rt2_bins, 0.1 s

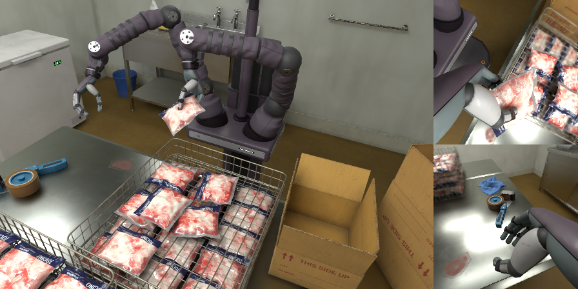R 498 -500 180, 27 53 -80, 81 -58 -11, 38, tips 15 16 139, 21 68 140, 4 69 140, -13 69 136, -28 71 121. L 483 -62 302, 78 -11 -62, 49 -50 71, 13, tips 17 -27 139, 20 -58 142, 4 -53 141, -13 -50 137, -28 -51 121. Camera 1323 421 846, -75 -31 -58, -41 91 5

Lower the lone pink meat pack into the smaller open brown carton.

0 128 128 128 128 128 128 171 128 128 128 128 128 128 128 128 128 128 128 128 128 128 128 134 145 133 127 128 138 254 128 127 128 128 128 128 128 129 128 128 128 128 128 128 128
